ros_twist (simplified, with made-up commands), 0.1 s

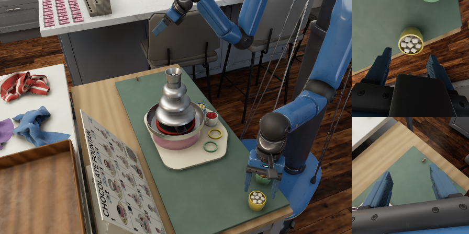R 503 -332 333, 58 -42 -70, -58 -81 0, 68. L 444 406 100, 13 16 -98, -76 64 1, 66. Base. Camera 845 814 835, -25 -72 -64, -93 36 -3

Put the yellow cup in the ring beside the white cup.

right_twist: {linear: {x: 0.000, y: 0.000, z: 0.000}, angular: {x: 0.00, y: 0.00, z: 0.00}}
right_gripper: {position: 0.068}
left_twist: {linear: {x: 0.000, y: 0.002, z: -0.036}, angular: {x: 0.00, y: 0.00, z: 0.00}}
left_gripper: {position: 0.066}
cmd_vel: {linear: {x: 0.000, y: 0.000}, angular: {z: 0.00}}
